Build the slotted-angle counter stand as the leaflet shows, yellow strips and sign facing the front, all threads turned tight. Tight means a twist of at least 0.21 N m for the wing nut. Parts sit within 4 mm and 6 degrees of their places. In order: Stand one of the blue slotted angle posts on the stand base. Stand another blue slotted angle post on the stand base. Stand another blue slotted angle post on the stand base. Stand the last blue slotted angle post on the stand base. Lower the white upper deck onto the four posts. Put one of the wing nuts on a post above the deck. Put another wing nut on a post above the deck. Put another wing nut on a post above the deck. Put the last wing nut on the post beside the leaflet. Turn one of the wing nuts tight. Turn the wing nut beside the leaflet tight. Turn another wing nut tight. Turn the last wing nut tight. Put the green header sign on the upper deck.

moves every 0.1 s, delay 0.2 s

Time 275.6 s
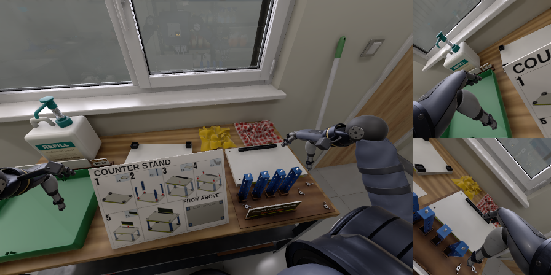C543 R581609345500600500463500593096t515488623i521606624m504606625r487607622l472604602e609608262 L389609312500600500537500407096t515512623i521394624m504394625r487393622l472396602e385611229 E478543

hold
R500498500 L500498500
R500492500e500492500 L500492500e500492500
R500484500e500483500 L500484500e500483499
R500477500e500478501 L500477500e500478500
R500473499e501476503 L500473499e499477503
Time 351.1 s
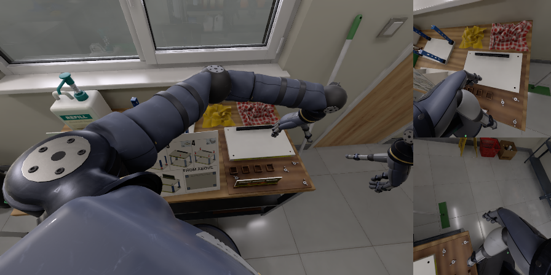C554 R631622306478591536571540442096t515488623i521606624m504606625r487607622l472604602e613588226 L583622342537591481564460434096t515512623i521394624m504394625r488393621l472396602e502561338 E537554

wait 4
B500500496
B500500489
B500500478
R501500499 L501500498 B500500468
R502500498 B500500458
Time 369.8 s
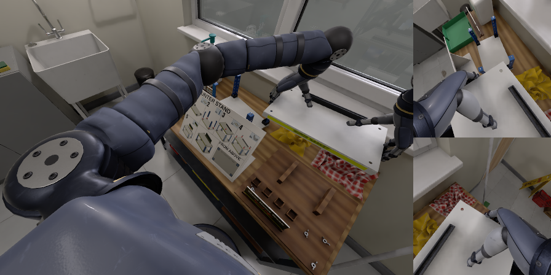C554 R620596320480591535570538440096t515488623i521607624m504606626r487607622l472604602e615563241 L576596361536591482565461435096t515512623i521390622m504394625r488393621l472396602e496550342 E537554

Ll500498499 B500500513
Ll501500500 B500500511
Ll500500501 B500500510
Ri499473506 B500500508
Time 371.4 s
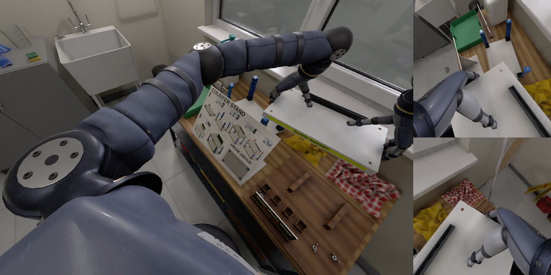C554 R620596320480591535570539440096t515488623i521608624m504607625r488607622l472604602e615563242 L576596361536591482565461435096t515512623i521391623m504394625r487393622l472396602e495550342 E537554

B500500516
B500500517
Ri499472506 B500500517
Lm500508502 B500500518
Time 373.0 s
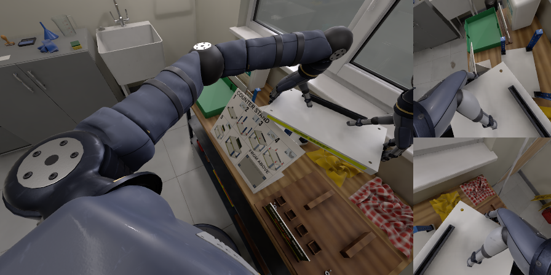C554 R620596320480592535570538439096t515488623i521606624m504606625r487607622l472604602e615563241 L576596361536591482565461435096t515512623i521390622m504393626r487393621l472395602e496550342 E537554

Ll500502502 B500500504
B500500507
Ri500474504 B500500509
Ll500501501 B500500511
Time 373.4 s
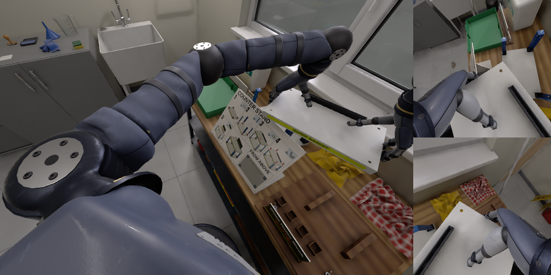C554 R620596320480592535570538439096t515488623i521604625m504606625r487607622l472604602e615562241 L576596361536592482565461435096t515512623i521390622m504393625r488392621l472396602e496550342 E537554

Ri499475504 Lm500509501 B500500512
B500500514
Lm501509502 B500500515
Ri499476504 Lr501511503l499501501 B500500516
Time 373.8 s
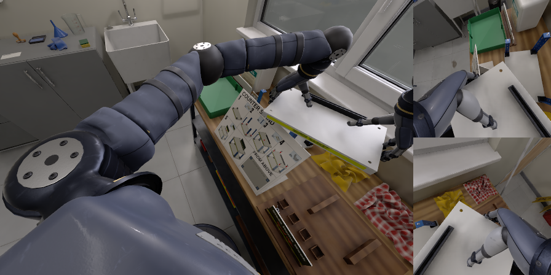C554 R620596320480591535570538439096t515488623i522604625m504606626r487607622l472604602e615562241 L576596361536592482565461435096t515512623i521390622m504393625r488393621l472395602e496550342 E537554

Ri499477504 B500500517
Lr500512503 B500500517
Ri499478504 Ll500502501 B500500517
Ri499479504 B500500517
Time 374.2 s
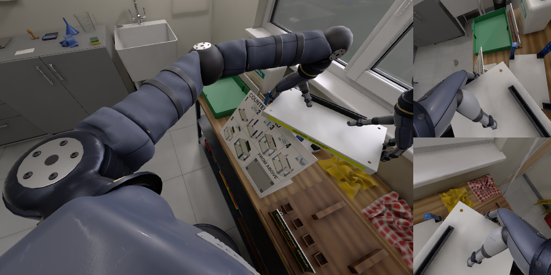C554 R620596320480591535570538439096t515488623i521604625m504606626r487607622l472604602e615563241 L576596361536592482565461435096t515512623i521390622m504393625r488392621l472395602e496550342 E537554

B500500517
Ri499480504 Li500518505m500510501 B500500516
Ri498480504 Lr501512502 B500500515
Ri498481504 B500500514
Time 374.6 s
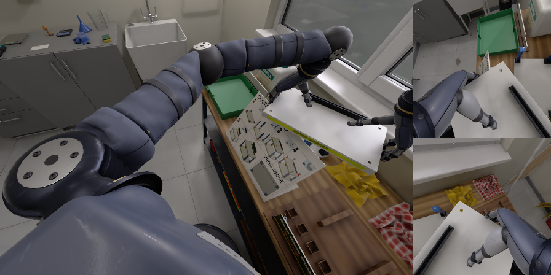C554 R620596320480591535570538439096t515488623i521605624m504606626r487607622l472604602e615562241 L576596361536592482565461435096t515512623i521390622m504394625r487393622l472396602e496550342 E537554

Li500518505m501509501 B500500513
Ri499481504 B500500511
B500500509
Ri500481504 B500500507
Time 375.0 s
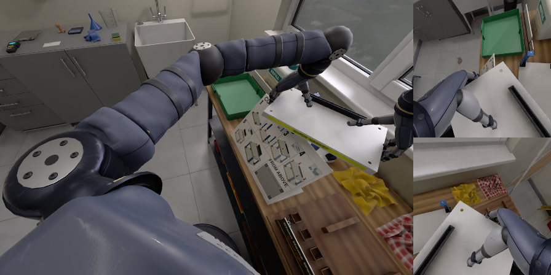C554 R620596320480591535570538439096t515488623i520606624m504606626r487607622l472604602e615563241 L576596361536591482565461435096t515512623i521391623m504394625r487394621l472396602e496550342 E537554

Ri500481504 B500500505
Ri500482504
Ll499500500 B500500501
Lr501510503 B500500502
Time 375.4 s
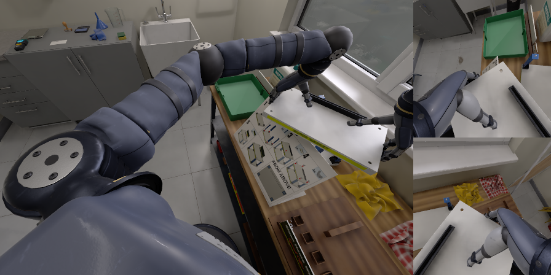C554 R620596320480591535570539439096t515488623i521607624m504606626r487607622l472604602e615563241 L576596361536591482565461435096t515512623i521391623m504394625r488394621l472396602e496550342 E537554

Lm500508501 B500500504
B500500506
B500500509
B500500511
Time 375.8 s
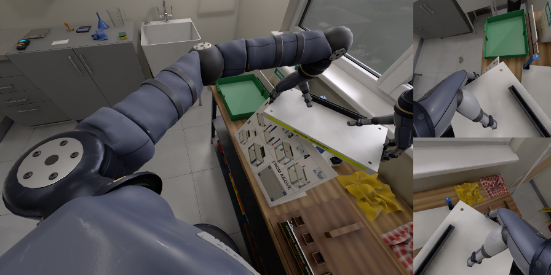C554 R620596320480591535570539440096t515488623i521608623m504606626r487607622l472604602e615563242 L576596361536591482565461435096t515512623i521391623m504394625r488393622l472396602e496550342 E537554

Ri499481504 B500500513
Rm500500499 B500500514
B500500515
Lm501508501r500511502 B500500516
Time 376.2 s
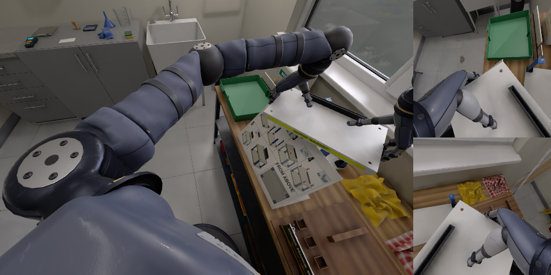C554 R620596320480591535570539440096t515488623i521608623m504606626r487607622l472604602e615563241 L576596361536591482565461435096t515512623i521391623m504394625r488393622l472396602e496550342 E537554

B500500517
B500500517
Ri498482504 Lm500507500 B500500517
Rm500499501 Lr501510502l500499499 B500500517
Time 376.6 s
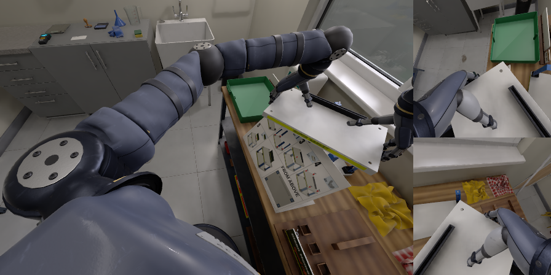C554 R620596320480591535570539440096t515488623i521608623m504607625r487607622l472604602e615563241 L576596361536591482565461435096t515512623i521391623m504394625r487393622l472396602e496550342 E537554

Li499518505 B500500517
B500500516
Ri500481505 Lm501507501 B500500515
Ll499500500 B500500513
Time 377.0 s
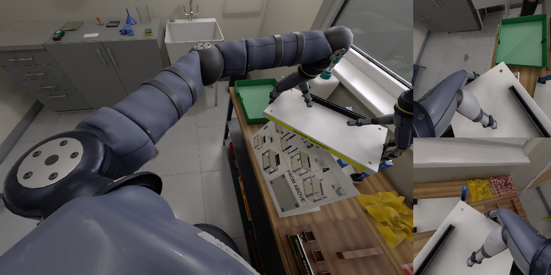C554 R620596320480591535570539440096t515488623i520608623m504607625r487607622l472604602e615563242 L576596361536591482565461435096t515512623i521391623m504394625r488393621l472395602e495550342 E537554

B500500512
B500500510
Rm500499500 Lr500510502 B500500508
B500500506
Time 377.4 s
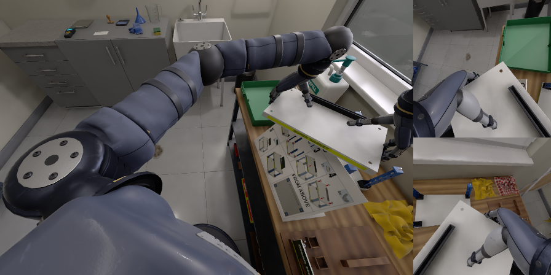C554 R620596320480591535570539440096t515488623i521608623m504607625r487607622l472604602e615563241 L576596361536591482565461435096t515512623i521390623m504394625r488393621l472396602e496550342 E537554

B500500504
Rm500499500 Lm500507502
B500500501
B500500503
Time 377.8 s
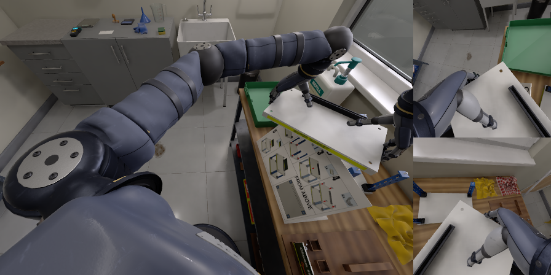C554 R620596320480591535570539440096t515488623i521608623m504606625r487607622l472604602e615563241 L576596361536591482565461435096t515512623i521390622m504394625r487393621l472395602e496550342 E537554

Lr501510503 B500500505
Li500518505m501508501 B500500507
B500500510
B500500512
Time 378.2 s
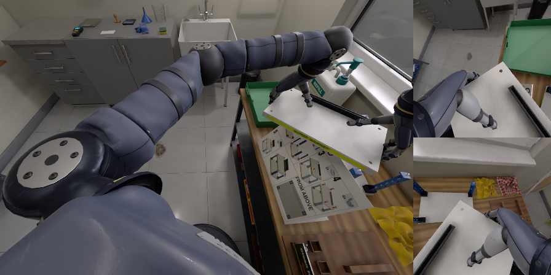C554 R620596320480591535570539440096t515488623i521608623m504606625r487607622l472604602e615563242 L576596361536591482565461435096t515512623i521390622m504393626r487393621l472395602e496550342 E537554

B500500513
B500500514
B500500515
Lm500508500 B500500516
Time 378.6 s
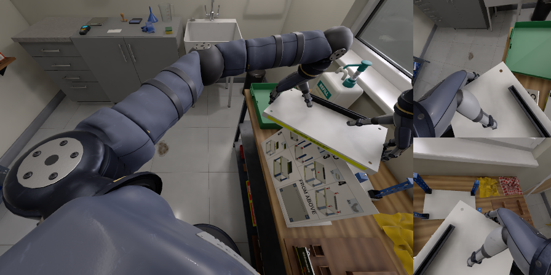C554 R620596320480591535570539440096t515488623i521608623m504606625r487607622l472604602e615563241 L576596361536591482565461435096t515512623i521390622m504393626r487393622l472395602e496550342 E537554

B500500517
B500500518
B500500518
Lr501511502l499500499 B500500517
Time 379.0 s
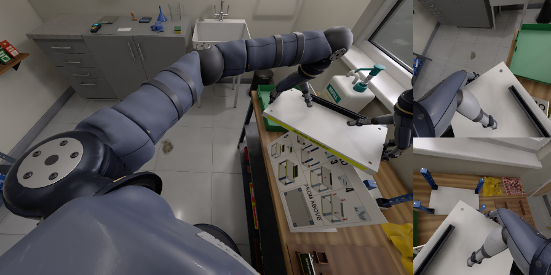C554 R620596320480591535570539440096t515488623i521608623m504606625r487607622l472604602e615563241 L576596361536591482565461435096t515512623i521390622m504393625r487393622l472395602e496550342 E537554

Ll499500499 B500500516
Ll499500499 B500500515
Ll499500499 B500500515
Li500518505m500508501l499499499 B500500513
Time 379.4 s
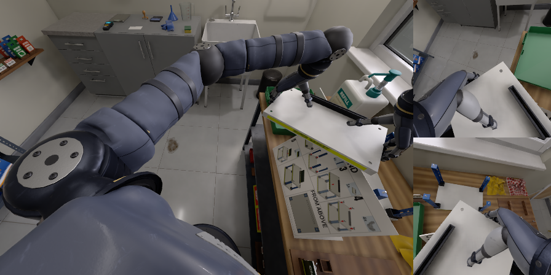C554 R620596320480591535570539440096t515488623i521608623m504606625r487607622l472604602e615563241 L576596361536591482565461435096t515512623i521390623m504394625r487393622l472395602e496550342 E537554

Ri500480505 B500500512
Lr501510502 B500500510
Ll499499498 B500500508
Ll499498498 B500500505
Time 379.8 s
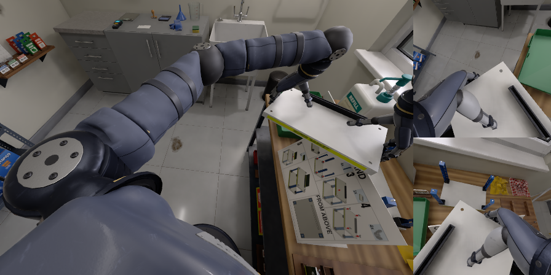C554 R620596320480591535570539440096t515488623i521608623m504606625r487607622l472604602e615563241 L576596361536591482565461435096t515512623i521390623m504394625r487393621l472395602e496550342 E537554

Ri499480505 Lm501508502
Ll499498498 B500500501
Ri498480505 Ll498498498 B500500502
Ll498498498 B500500504
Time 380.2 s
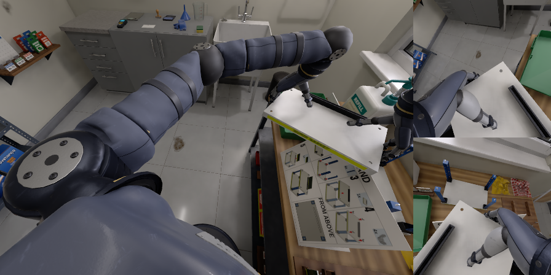C554 R620596320480591535570539440096t515488623i522608623m504606625r487607622l472604602e615563241 L576596361536591482565461435096t515512623i521390623m504394625r488393621l472395602e496550342 E537554

Ll498498498 B500500506
Lm500508501l499497498 B500500508
Lr501510503l499497497 B500500510
Ll499498498 B500500512
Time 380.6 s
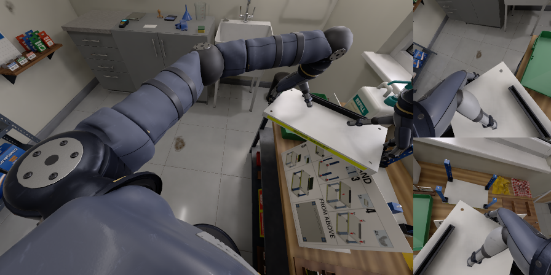C554 R620596320480591535570539440096t515488623i521608623m504606625r487607622l472604602e615563242 L576596361536591482565461435096t515512623i521390623m504394626r488393621l472395602e496550342 E537554

Ll499498498 B500500513
B500500515
B500500516
B500500517
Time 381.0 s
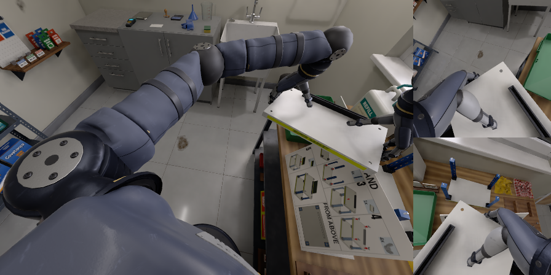C554 R620596320480591535570539440096t515488623i521608623m504606625r487607622l472604602e615563242 L576596361536591482565461435096t515512623i521390622m504393626r488393622l472394601e495550342 E537554

Lm500508500 B500500517
Ri500480505 Lr500511502 B500500517
B500500517
B500500517
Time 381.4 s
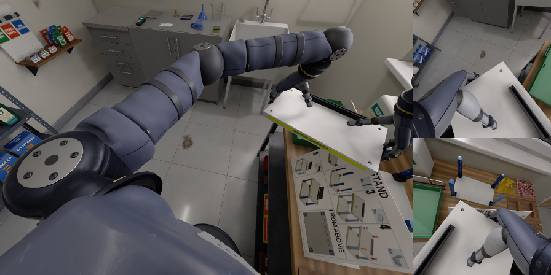C554 R620596320480591535570539440096t515488623i521608623m504606625r487607622l472604602e615563242 L576596361536591482565461435096t515512623i521390622m504393625r488393622l472394601e495550342 E537554

B500500516
Ll498498498 B500500515
Ll498498498 B500500514
Lm501508501l498498498 B500500513
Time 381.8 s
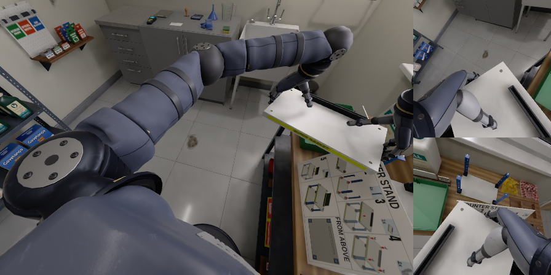C554 R620596320480591535570539440096t515488623i522608623m504606625r487607622l472604602e615563241 L576596361536591482565461435096t515512623i521390622m504394625r487393621l472394601e496550342 E537554

Ll499498497 B500500511
Ri499480505 B500500509
B500500506
Li499518505 B500500504
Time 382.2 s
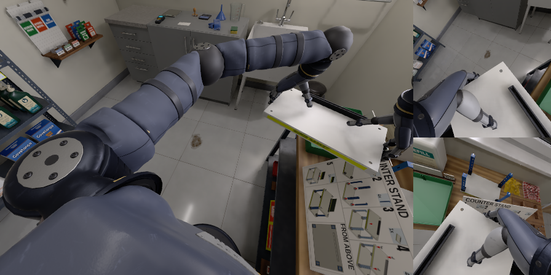C554 R620596320480591535570539440096t515488623i522608623m504606625r487607622l472604602e615563241 L576596361536591482565461435096t515512623i521390622m504394625r487393621l471394601e496550342 E537554

Lm500508502l499498497
Lr501510503 B500500502
B500500502
B500500504
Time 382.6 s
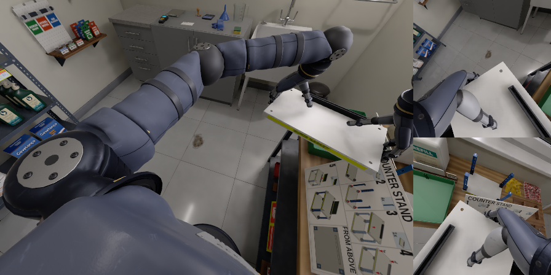C554 R620596320480591535570539440096t515488623i521608623m504606625r487607622l472604602e615563242 L576596361536591482565461435096t515512623i521390622m504393625r487393621l472394601e496550342 E537554

Ri498480505m500499501 B500500507
B500500510
Li500518505r501511502 B500500511
B500500512
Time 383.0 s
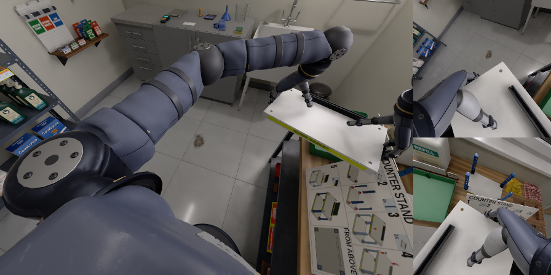C554 R620596320480591535570539440096t515488623i521608623m504606626r487607622l472604602e615563242 L576596361536591482565461435096t515512623i521390622m504393626r487393622l471394601e495550342 E537554

Ri500480505 Lm501509501 B500500514
Rm500499500 B500500516
B500500516
Rm500499499 B500500517
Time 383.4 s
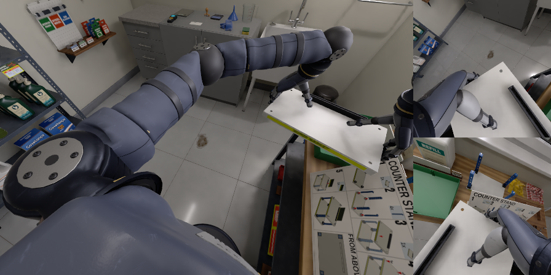C554 R620596320480591535570539440096t515488623i520608623m504606626r487607622l472604602e615563241 L576596361536591482565461435096t515512623i521390622m504393626r487393621l472394601e496550342 E537554

B500500517
B500500518
Lm500509500l499498498 B500500517
Ll499498498 B500500517
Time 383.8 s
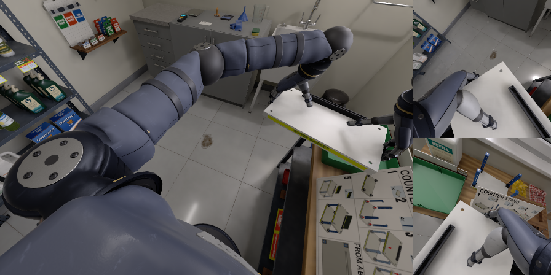C554 R620596320480591535570539440096t515488623i521608623m504606625r487607622l472604602e615563241 L576596361536591482565461435096t515512623i521390622m504394625r487393621l472394601e496550342 E537554

Lr501511503l499498498 B500500516
Ll499498498 B500500515
Rm501500500 Ll499498498 B500500513
Ll499498498 B500500512
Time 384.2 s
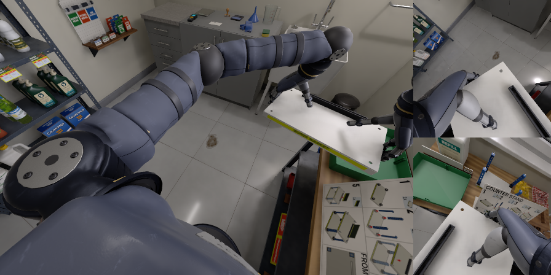C554 R620596320480591535570539440096t515488623i521608623m504606625r487607622l472604602e615563241 L576596361536591482565461435096t515512623i521390622m504394625r487393621l472394601e496550342 E537554

Lm501508501l499498498 B500500510
Ll499498498 B500500508
Ll499498498 B500500506
Rm500499501 Ll499498497 B500500504
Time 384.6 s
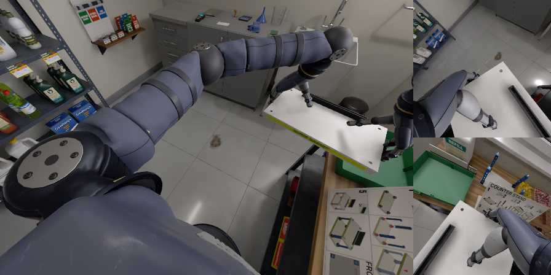C554 R620596320480591535570539440096t515488623i521608623m505607625r487607622l472604602e615563241 L576596361536591482565461435096t515512623i521390622m504394625r488393622l472394601e496550342 E537554

Rm499499501 Lm500508502r501511502 B500500502
B500500507
B500500516
B500500520
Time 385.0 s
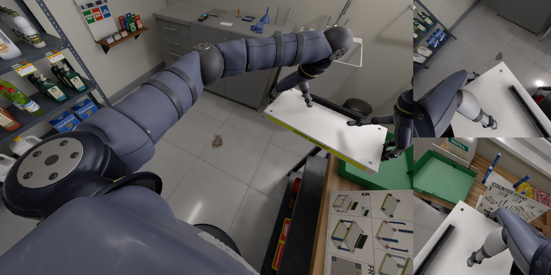C554 R620596320480591535570539440096t515488623i521608623m505607626r487607622l472604602e615563241 L576596361536591482565461435096t515512623i521390622m504393625r488393622l472394601e496550342 E537554

Rm500499500 B500500513
Lm500509501 B504500504
B511500499
B519500498
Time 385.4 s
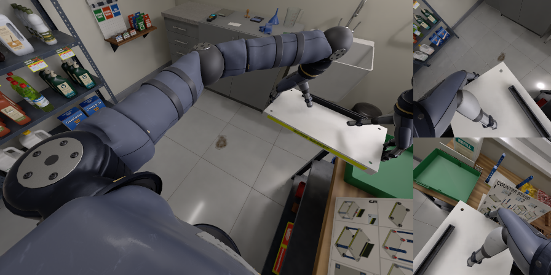C554 R620596320480591535570538440096t515488623i521608623m504606626r487607622l472604602e616563241 L576596361536591482565461435096t515512623i521390622m504393625r488393621l472394601e497550342 E537554

B528500499
Li500518505 B536500499
Ll498498498 B543500500
Rm500500499 Lr501511503l498498498 B549500500
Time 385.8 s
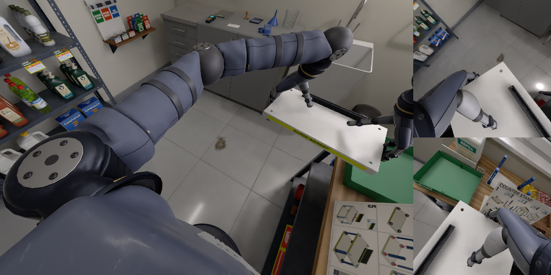C553 R620595320480591536570539440096t515488623i521608623m504606626r487607622l472604602e615563243 L576596361536591482565461435096t515512623i521390622m504394625r488393621l472394601e496550343 E537554

Ll498498498 B554500500
Ll499498498 B558500500
Ll499498497 B562500500
B564500500
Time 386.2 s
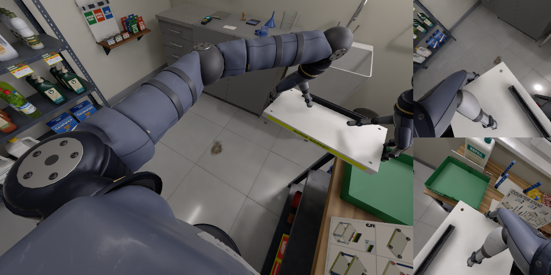C554 R620596320480591535570539440096t515488623i521608623m504606625r487607622l472604602e616563242 L576596361536591482565461435096t515512623i521390622m504394625r488393622l471394601e496550342 E537554

B565500499
Rm500499501 B564500499
B563500500
Lm500508500 B560500500
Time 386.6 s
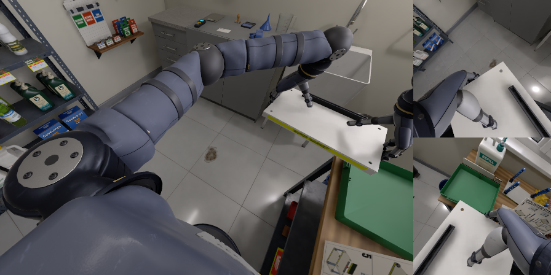C554 R620596320480591535570539440096t515488623i521608623m504607625r487607622l472604602e615563241 L576596361536591482565461435096t515512623i521390622m504394625r488393622l471394601e496550342 E537554

B557500500
B552500500
Ll500498498 B546500500
Ll500498498 B539500500
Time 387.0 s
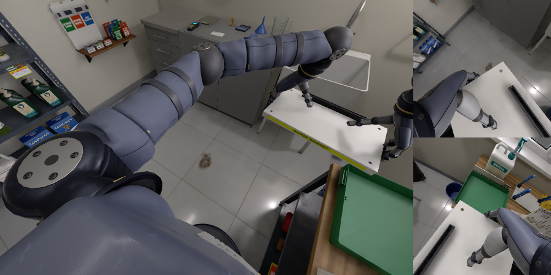C554 R620596320480591535570539440096t515488623i521608623m504606625r487607622l472604602e617563243 L576596361536591482565461435096t515512623i521390622m504394625r488393622l471394601e497550344 E537554

B532500500
Lm501508501l499498498 B525500500
Rm501499500 Ll499498498 B516500499
Lr500512502l499498498 B507500500
